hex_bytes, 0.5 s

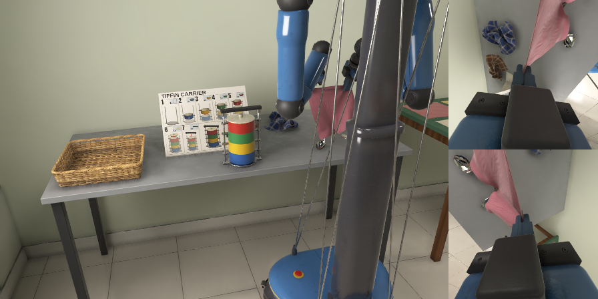R 545 451 1622, -10 89 45, -17 -46 87, 3. L 363 450 1585, -10 88 46, 17 47 -87, 6. Base. Camera 715, -2 42 91, 100 4 0

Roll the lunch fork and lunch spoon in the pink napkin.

42AAD39B477D7FA7E7F12BDF5279B18858057FAF48800800800
